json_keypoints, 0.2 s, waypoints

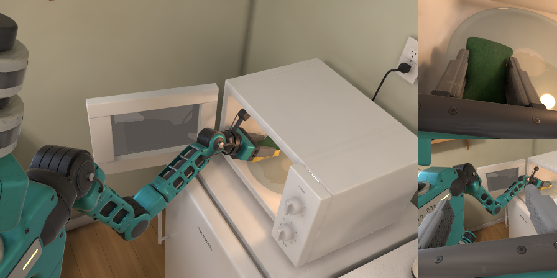R 338 -78 1309, -46 89 -7, 89 46 5, 94. L 361 746 930, 64 65 -42, 71 -70 0, 49. Camera 425 -245 1794, -17 73 -66, 95 29 7
{"right": {"points": [392.8, -184.0, 1317.1, 287.2, -104.0, 1306.1, 388.1, -51.3, 1311.6]}, "left": {"points": [284.8, 668.1, 980.4, 385.7, 721.9, 930.3, 336.8, 770.0, 930.4]}}

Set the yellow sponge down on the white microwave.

{"right": {"points": [393.6, -183.0, 1317.0, 288.0, -103.1, 1306.1, 388.9, -50.3, 1311.5]}, "left": {"points": [311.6, 664.1, 974.8, 413.8, 716.3, 926.3, 367.2, 764.5, 926.1]}}
